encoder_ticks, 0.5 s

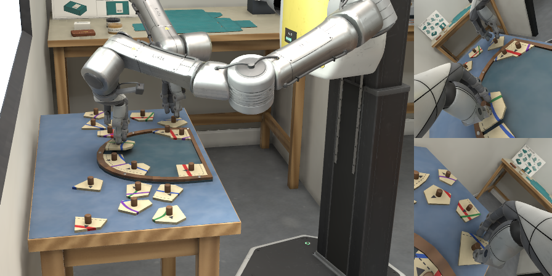R joints 93 36 -103 110 -92 97 0, 449 -144 42, 0 0 -100, 0 -100 0, 26, tips 15 30 134, 26 72 136, 7 72 135, -11 44 71. L joints 67 25 -52 73 99 -83 -64, 658 -3 44, 1 0 -100, 47 88 1, 6, tips 17 -39 134, 26 -61 135, 7 -63 135, -11 -45 64. Torso joints 661. Base. Camera 1172 1552 679, -41 -84 -36, -90 44 1
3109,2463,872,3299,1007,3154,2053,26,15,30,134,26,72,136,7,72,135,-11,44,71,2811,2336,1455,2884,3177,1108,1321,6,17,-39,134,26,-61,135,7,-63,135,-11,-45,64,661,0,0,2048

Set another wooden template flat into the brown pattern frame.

3091,2449,863,3289,990,3144,2061,9,17,38,134,25,61,136,7,62,135,-11,43,71,2808,2323,1454,2857,3177,1105,1299,0,16,-44,132,25,-59,134,7,-60,135,-11,-46,64,661,0,0,2048
